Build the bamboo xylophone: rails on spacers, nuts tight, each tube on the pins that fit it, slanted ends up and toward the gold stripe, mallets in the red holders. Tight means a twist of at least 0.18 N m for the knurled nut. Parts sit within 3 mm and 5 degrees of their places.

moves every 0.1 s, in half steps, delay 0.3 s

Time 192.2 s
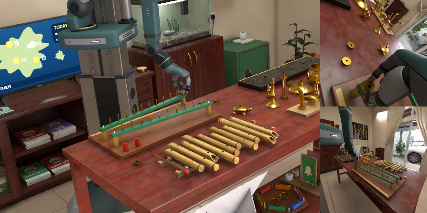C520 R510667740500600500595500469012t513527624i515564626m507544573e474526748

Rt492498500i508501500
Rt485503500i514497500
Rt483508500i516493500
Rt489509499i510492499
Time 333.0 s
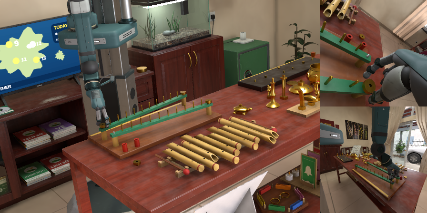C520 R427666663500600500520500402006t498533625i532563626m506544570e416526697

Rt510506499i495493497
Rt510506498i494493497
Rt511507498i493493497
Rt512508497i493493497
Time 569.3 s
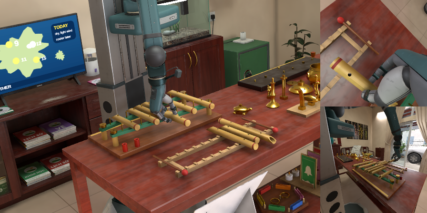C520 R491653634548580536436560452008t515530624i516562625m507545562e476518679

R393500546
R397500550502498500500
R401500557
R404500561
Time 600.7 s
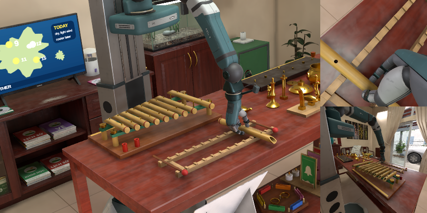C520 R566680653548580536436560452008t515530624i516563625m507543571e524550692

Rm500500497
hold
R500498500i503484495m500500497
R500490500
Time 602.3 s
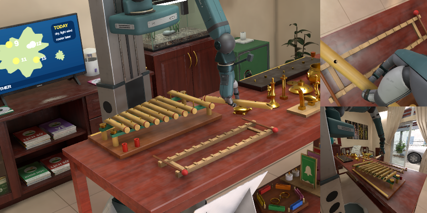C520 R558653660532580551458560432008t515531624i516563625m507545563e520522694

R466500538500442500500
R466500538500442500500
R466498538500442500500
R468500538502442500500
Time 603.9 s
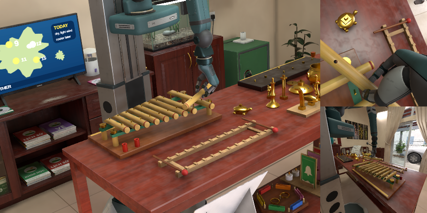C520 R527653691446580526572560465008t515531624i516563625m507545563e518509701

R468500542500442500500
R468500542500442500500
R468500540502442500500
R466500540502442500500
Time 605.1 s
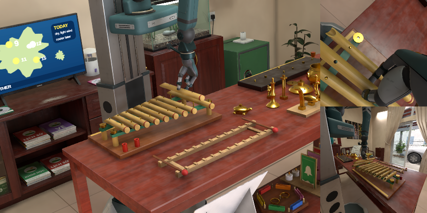C520 R509655711452580464564560548008t515531624i516563625m507545563e525508707

hold
hold
R502502498500502500500
R502506496
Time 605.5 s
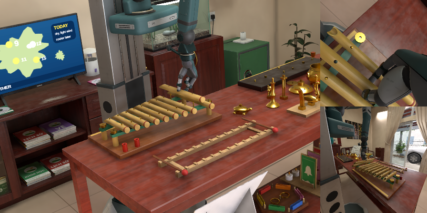C520 R509656712452580464563560548008t515531624i516563625m507545563e525509707

R502510496500502500500
R502512498
R500512498
R500512500
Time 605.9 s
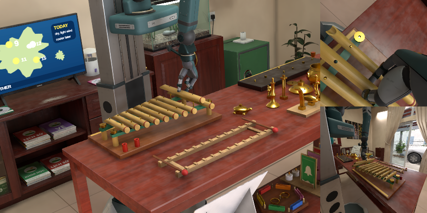C520 R509657711452580464564560548008t515531624i516563625m507545563e525510706

R500512500
R500510500
R500510500
R500508500
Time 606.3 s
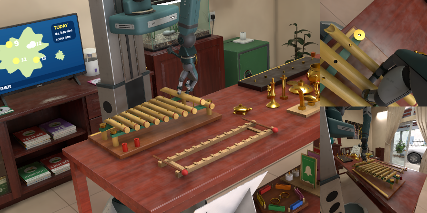C520 R509659711452580464564560548008t516531624i516563625m507545563e526513705

hold
hold
hold
hold
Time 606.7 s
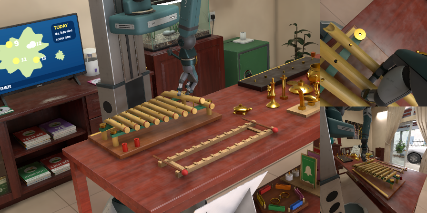C520 R509661711452580464564560548008t517531624i516563625m507545563e527514705

R500502498502500502500
R502504498
R502504498504498504500
R502504498504498504500
R502504498504498504500
hold
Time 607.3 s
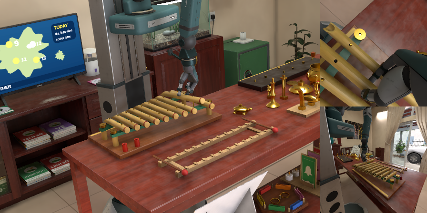C520 R509661711451580465564560548008t517530624i516562625m507545563e527515705

hold
hold
R500496498t500510497i501491497
R500492500t500501500i500499500
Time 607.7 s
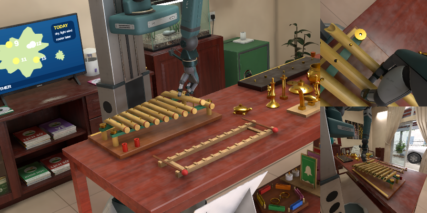C520 R509662711449579466562561550008t517530624i516562625m507545563e527515705

R502490500t500498500i500502500
R504488502t500499500i500501500
R502486502t500497500i500502500
R502486502t500495500i500504500m500500501
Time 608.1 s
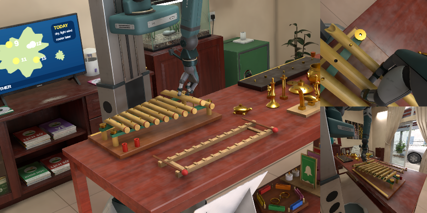C520 R510660711449579466562561550010t517529624i516564625m507545563e527514705

Rt499495500i500505500m500499505
Rm500499506
Rt498498500i499502500m499500506
Rm499500506
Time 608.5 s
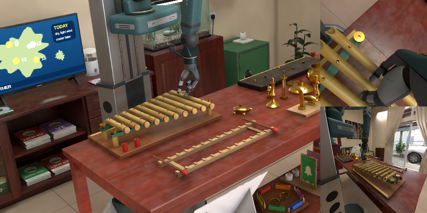C520 R510658711449579466562561550016t517525624i516568625m507544564e527511707

R500498500m500500505
R500490500m500500502
R502480498500504500500t500505500i500495500m500500502
R511478489500516502500
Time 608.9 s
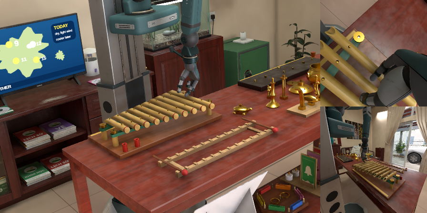C520 R510658711449579466562561550018t515523624i515570625m506543572e526511707

R523482475500532502500t500505500i500495500
R538492464500548504500t500504500i500495500
R547498457500558504500t500504500
R549500453500564504500t500504499i501495499
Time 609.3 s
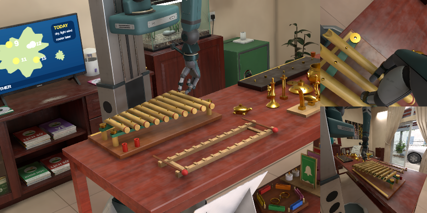C520 R512654709445579472566561543012t515528624i515566625m506543574e524507708

R549500451498564504500t500502500i500499500
R551500451498564504500t500505499i501494499m500500499
R549500453498564506500t499498500i499501500m500500501
R551500453498566506500t499499500
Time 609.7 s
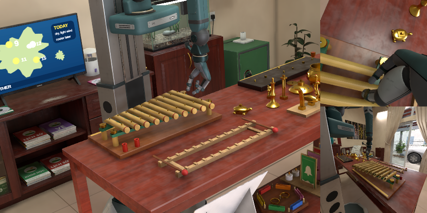C520 R522654701436577498576564511005t516532624i516561625m506543574e523508705

R551500453498566506500m500500501
R551502455498564506500
R551502455498564506500
R551500457496564506500
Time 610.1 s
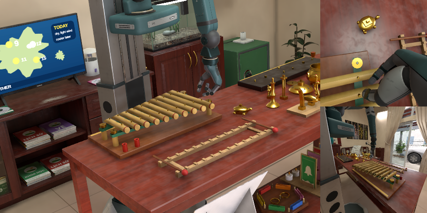C520 R532654692439574527570567476005t515532624i515561625m506543575e523512703

R553500457496564506500
R552500459496564506500
R552500459496564506500
R554500459496566506500
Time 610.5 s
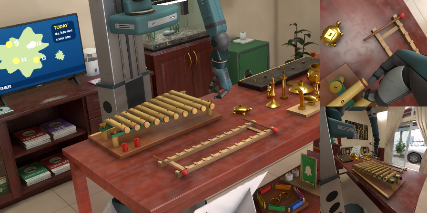C520 R544654684454573551549569446006t515532624i515561625m506543575e524517700

R556500461496566508500
R556500463496564508500
R558500463496564508500
R558500465496564508500
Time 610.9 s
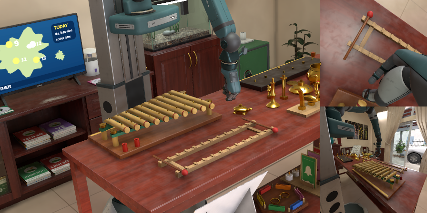C520 R554654677474573564521569430006t515532624i515561625m506543575e525521699

R560500465496564508500
R560500465494564508500
R562500467493564510500
R564500472493564510500
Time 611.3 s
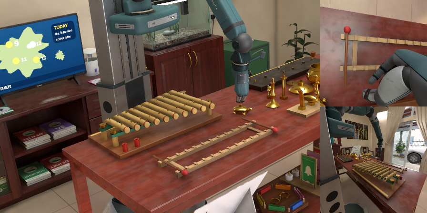C520 R569654669503574567479566428006t515532624i515561625m506543575e528530698

R562502473493562510500
R551512479494550508500
R537524484496534506500
R519528491498518502500
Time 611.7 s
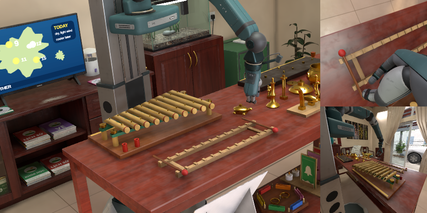C520 R583654663527578557444561443006t515532624i515561625m506543575e532540699

R506526496
R500514500
R498506500500500500500
hold
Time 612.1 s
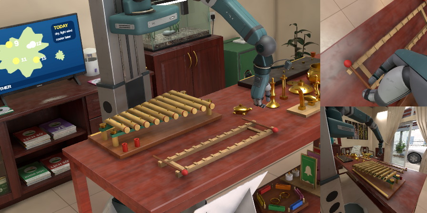C520 R588659660534579551434558452006t515532624i515561625m506543575e533550700

hold
R500500500
R500510500e500508500
R500526500e500524500
R500542500e500540500
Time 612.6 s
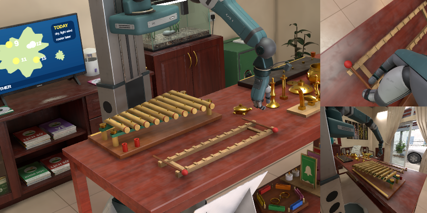C520 R588660660534579551434558452006t515532624i515561625m506543575e533551700

R500550500e500550500
R500552500e500552500
R500546500e500544500
R500530500e500530500
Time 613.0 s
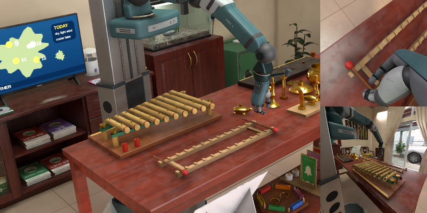C520 R588667660534579551434558452006t515532624i515561625m506543575e533558700

R500514500
hold
hold
hold
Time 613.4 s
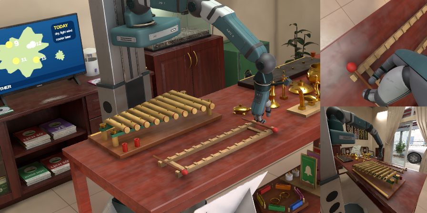C520 R588674660534579551434558452006t515532624i515561625m506543575e533565700

R500502500
R500508500
R500518500
R500530500
R500538500
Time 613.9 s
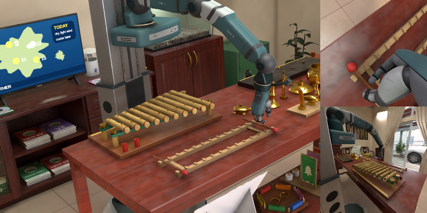C520 R588674660534579551434558452006t515532624i515561625m506543575e533566700

R500534500
R498526500
R500514500
R500506500
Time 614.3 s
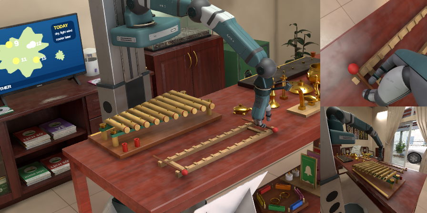C520 R588681660533579551434558452006t515532624i515561625m506543575e533574700

hold
Rt500504501i500497501
hold
Rt500505500i500495500
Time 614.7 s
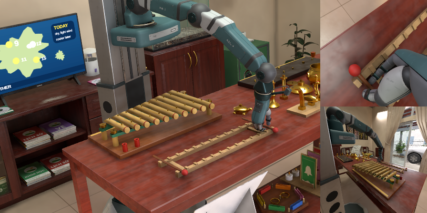C520 R588683660534579551434558452005t515532624i515561625m506543575e532576701

Rt500506500i501493500
Rt500506500i501494500
Rt501503499i501496498m500500499
Rt501507497i501493496m500500497
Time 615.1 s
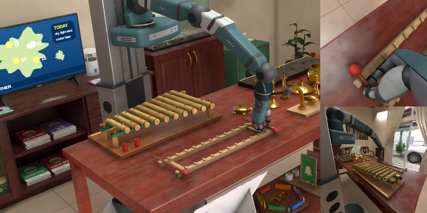C520 R588683660534579551434558452000t515536625i516557626m506543575e532575701

hold
Rt500510497i501492498m500500497
Rm500500497
hold
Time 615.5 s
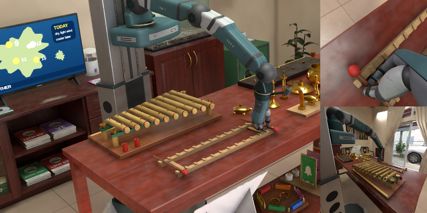C520 R588683660534579551434558452000t515537624i516556625m506543572e532575701

Rt501507498i501491497m500500497
hold
R500498500m500500497
R500490500
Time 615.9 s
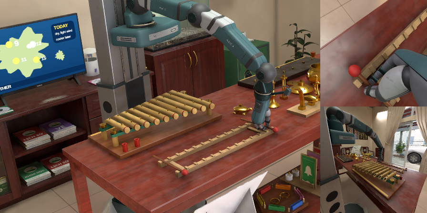C520 R588683660534579551434558452000t514538624i516556626m506543569e532575701

R500478500t502508498m500500497
R500456500
R500436500
R500414500
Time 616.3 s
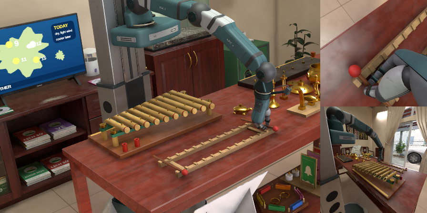C520 R588681660534579551435558452000t515538625i516556626m506544566e533573700

R496400500
R488394499
R472396498502502500500
R446414495502508502500
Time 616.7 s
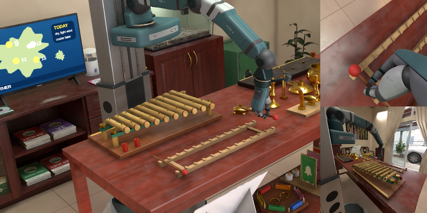C520 R588665660534579550435558452000t515537625i516556626m506544565e533556700

R420436494502512502500
R402464496500514500500
R394484500500516500500
R389496506502518500500
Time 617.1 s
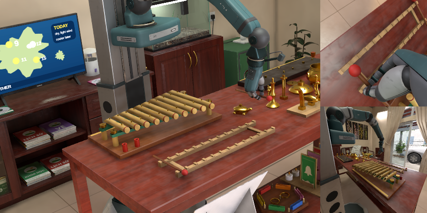C520 R580648659536579549433558455000t515537625i516556626m506544565e529540701

R389498510502518502500
R391500514502516500500
R397500518500516500500
R411500521500516500500
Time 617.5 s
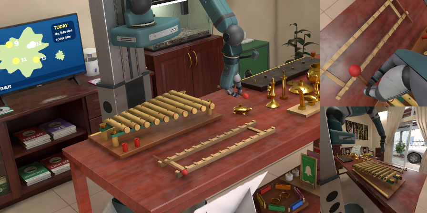C520 R555645659542579544427558464000t515537625i516556626m506544565e515522699

R427500522502514500500
R451500517502508500500
R471500510500506500500
R488500505
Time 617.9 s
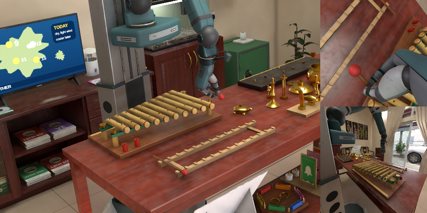C520 R536645663547579539424558472000t515537625i516556626m506544565e506514698

hold
hold
hold
hold
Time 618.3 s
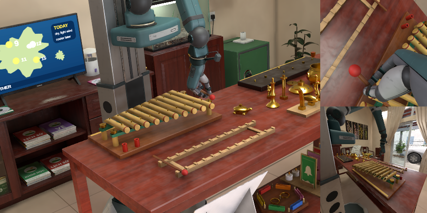C520 R532645664548579538423558474000t515537625i516556626m506544565e504513699

B499500499
B491500490
B476501473
B460502456
R490496501 B450502446
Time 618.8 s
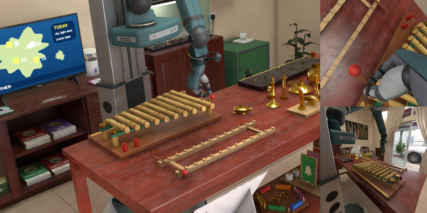C520 R531645664548579537423558475000t515537625i516556626m506544565e502513699

B449502446
B456502452
B470501466
R504502498 B487500486
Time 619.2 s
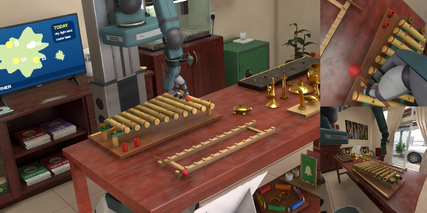C520 R506645667552579531421559484000t515537625i516556626m506544565e485513703

R508502498
hold
hold
hold
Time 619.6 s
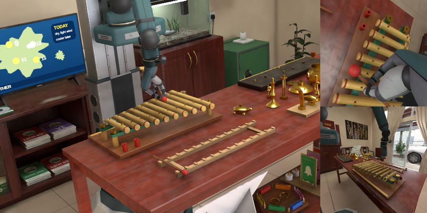C520 R490645670555579527419559491000t515537625i516556626m506544565e469513710

hold
hold
R500500500
hold
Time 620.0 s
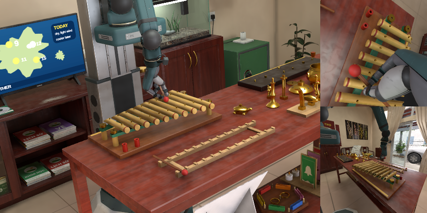C520 R490645670554579527419558491000t515537625i516556626m506544565e469513710

hold
hold
R498496496496500498500
R492492494490500497500
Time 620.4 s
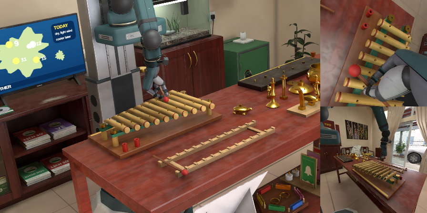C520 R490645670554579527419558491000t515537625i516556626m506544565e469513710

R487486487478502493500
R481480483468502490500
R473472474459504490500
R468468470453504487500
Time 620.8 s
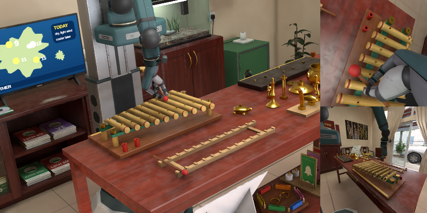C520 R489644668556580521421560486000t515537625i516556626m506544565e468510711

R464468468447504489500
R464468466444504491500
R462466466444504491500
R460466468444504493500
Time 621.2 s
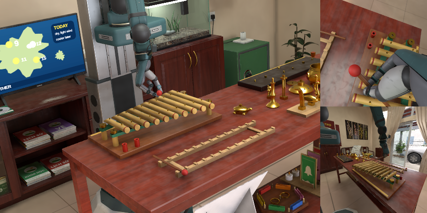C520 R484638663562578498425559472000t515537625i516556626m506544565e463504715

R458468468444506495500
R456470467444506497500
R458470468444506499500
R456470469444506499500
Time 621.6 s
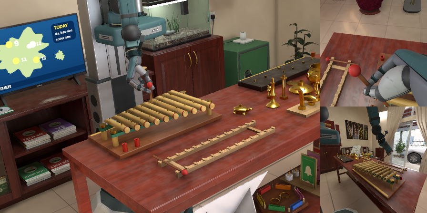C520 R476630654566566464427546450000t515537625i516556626m506544565e457501718

R456470469444508501500
R456476469444508501500
R461506474446506503500
R469540480452506503500
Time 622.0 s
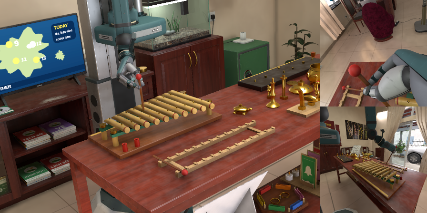C520 R467623646565546439425525439000t515537625i516556626m506544565e453507711

R481566489464504500500
R492570496478502499500
R498554502488500499500
R498534502
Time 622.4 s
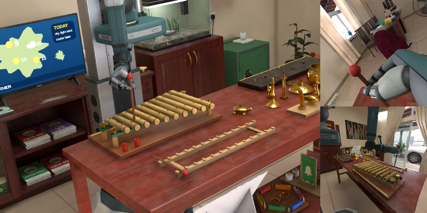C520 R461626642562527426422505437000t515537625i516556626m506544565e451522700

R498516500
hold
hold
hold
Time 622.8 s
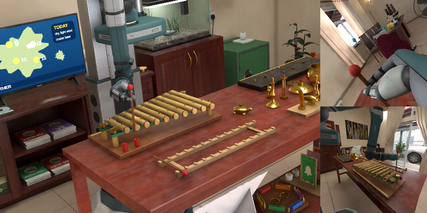C520 R461636642561521424422500437000t515537625i516556626m506544565e451539693

R500512500502500498500
R500524500502500496500
R500530500502500496500
R500526498
R500516500502500498500
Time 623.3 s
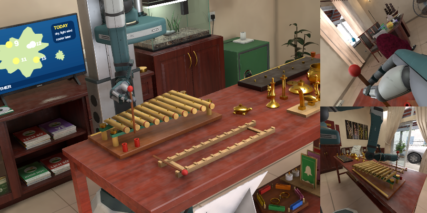C520 R461638642562521424422501437000t515537625i516556626m506544565e451541693

hold
hold
hold
R500502500
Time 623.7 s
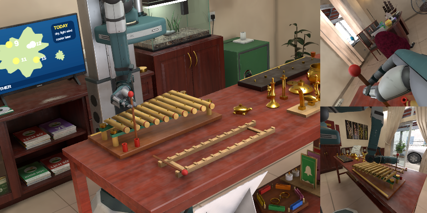C520 R461642642562520424422504438000t515537625i516556626m506544565e451545691

R500506498
R500506498
R500506500
R500508502
R500512500
